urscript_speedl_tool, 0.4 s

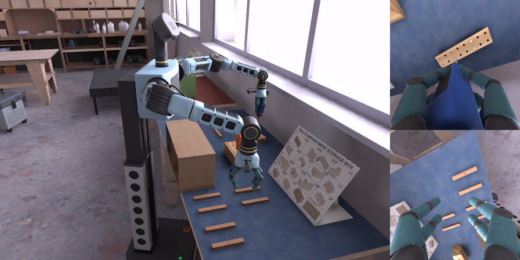R 180 625 856, 0 100 0, -99 0 16, 50, tips 19 -34 131, 19 33 131, -19 33 131, -19 -33 131. L 419 675 1739, 1 100 -3, 10 3 100, 17, tips 20 16 129, 19 -17 130, -19 -17 130, -19 17 130. Base. Camera 1735, 0 43 90, 100 1 0

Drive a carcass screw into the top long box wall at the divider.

speedl(in_tool([-0.014, 0.007, -0.009, 0.01, 0.01, 0.00]), a=5) # right
rq_move(139) # right
set_thumb([0.000, 0.000, 0.000]) # right
set_index([0.000, 0.000, 0.000]) # right
set_middle([0.000, 0.000, 0.000]) # right
set_ring([0.000, 0.000, 0.000]) # right
speedl(in_tool([0.006, 0.014, 0.001, 0.01, -0.01, 0.00]), a=5) # left
rq_move(250) # left
set_thumb([0.000, 0.000, 0.000]) # left
set_index([0.000, 0.000, 0.000]) # left
set_middle([0.000, 0.000, 0.000]) # left
set_ring([0.000, 0.000, 0.000]) # left
set_base([0.013, -0.033, 0.005])
